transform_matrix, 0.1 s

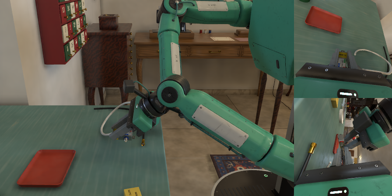R 686 222 74, 72 68 -10, -9 24 97, 11. L 732 264 76, 70 -28 -65, -18 -96 22, 24. Camera 731 940 453, -12 -92 -38, -99 13 0
right matrix: -0.686 -0.087 0.723 0.686 0.690 0.236 0.684 0.222 -0.230 0.968 -0.102 0.074; gripper: 0.011
left matrix: 0.689 -0.176 0.703 0.732 0.044 -0.958 -0.282 0.264 0.724 0.225 -0.652 0.076; gripper: 0.024

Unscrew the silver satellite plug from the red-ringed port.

right matrix: -0.686 -0.086 0.722 0.685 0.690 0.236 0.684 0.222 -0.229 0.968 -0.102 0.074; gripper: 0.000
left matrix: 0.689 -0.175 0.703 0.732 0.044 -0.959 -0.282 0.264 0.723 0.225 -0.653 0.077; gripper: 0.000
